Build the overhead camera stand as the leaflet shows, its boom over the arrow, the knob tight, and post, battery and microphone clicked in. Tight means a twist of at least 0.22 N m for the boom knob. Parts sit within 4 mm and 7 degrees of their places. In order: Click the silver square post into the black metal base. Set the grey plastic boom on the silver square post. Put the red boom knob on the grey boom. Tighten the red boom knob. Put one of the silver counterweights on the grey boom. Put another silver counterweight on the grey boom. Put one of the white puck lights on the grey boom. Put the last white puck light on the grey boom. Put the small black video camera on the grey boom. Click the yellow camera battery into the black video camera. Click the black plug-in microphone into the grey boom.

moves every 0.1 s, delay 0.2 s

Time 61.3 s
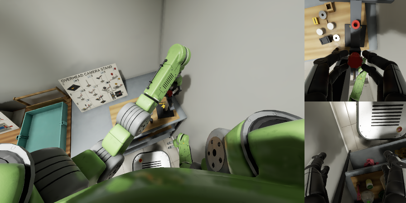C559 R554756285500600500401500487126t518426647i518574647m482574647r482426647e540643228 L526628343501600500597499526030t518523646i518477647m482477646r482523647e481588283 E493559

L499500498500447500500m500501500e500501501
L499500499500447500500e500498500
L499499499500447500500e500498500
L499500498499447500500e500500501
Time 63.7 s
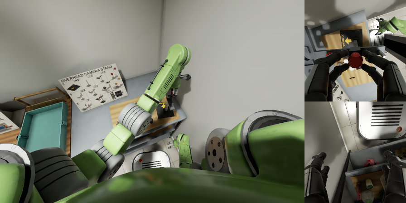C559 R554756285500600500401500487126t518426647i518574647m482574647r482426647e540643228 L526628343500600500509500400030t519523647i518477647m482477646r482523647e482591284 E493559

L499499499
hold
hold
Lt500494500i500506500m500505501r500494500
L499499499500501500500t500488500i500511500m500510501r500489500
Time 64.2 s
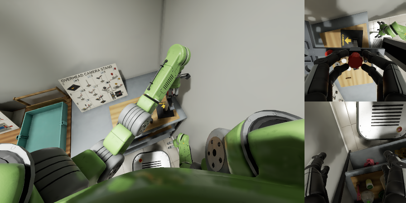C559 R554756285500600500401500487126t518426647i518574647m482574647r482426647e540643228 L526628343501600500514500401030t519523647i518477647m482477646r482523647e482592284 E493559

Lt500488500i500512500m500512500r500488500
L499499498500502500500t500496498i500505498m500505498r500495498
L498500499500503500500t500495496i500508496m500510495r500489495
L499500499500504500500t500491495i500514493m500516492r500484492
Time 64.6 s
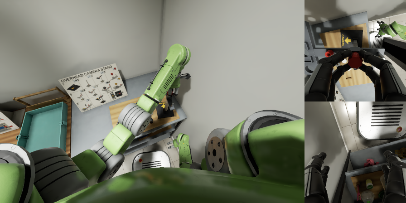C559 R554756285500600500401500487126t518426647i518574647m482574647r482426647e540643228 L526628343501600500513500401013t519514648i518485647m482483648r482516648e482591284 E493559

L499499499501509500500
Re500501500 L499498499501515500500e499493498
L499498499500525500500m500514494
L499498499500534500500
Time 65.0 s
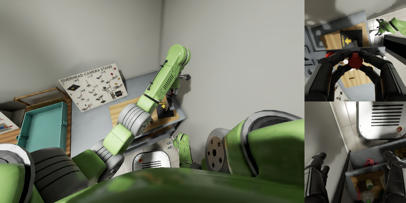C559 R554756285500600500401500487126t518426647i518574647m482574647r482426647e540643228 L526628343501600500503500400011t519513646i518487646m482485646r482515646e482591284 E493559

L499498499501543500500
L499498499501549500500
L499498499501552500500
L499498499501552500500
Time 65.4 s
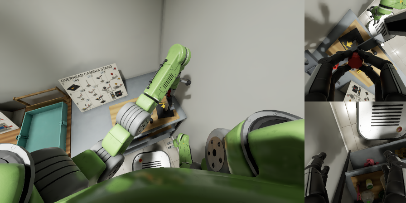C559 R554755285500600500401500487126t518426647i518574647m482574647r482426647e540643228 L526628343501600500451500413010t519513646i518487646m482485646r482515646e481588283 E493559

L499498499500552500500e500496500
L499498499500552500500e501500501
L499498499501553500500e500501501
L499498499501553500500e500500500
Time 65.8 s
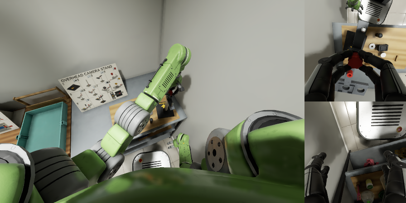C559 R554755285500600500401500487126t518426647i518574647m482574647r482426647e540643228 L526628343501600500404501472010t519513646i518487646m482485646r482515646e481585283 E493559

L499498499501553500500e500499500
L499498499501553500500e500500501
L499498499501552500500e500500501
L499498499500552500500e500499501
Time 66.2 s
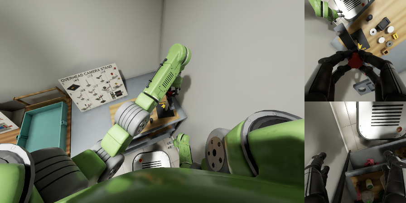C559 R554755285500600500401500487126t518426647i518574647m482574647r482426647e540643228 L526628343501600500412501547010t519513646i518487646m482485646r482515646e481585283 E493559

L499498499500553500500e500499501
L499498499501553500500e500500500
L499498499501552499500e500500500
L500498499501552500500e500499500
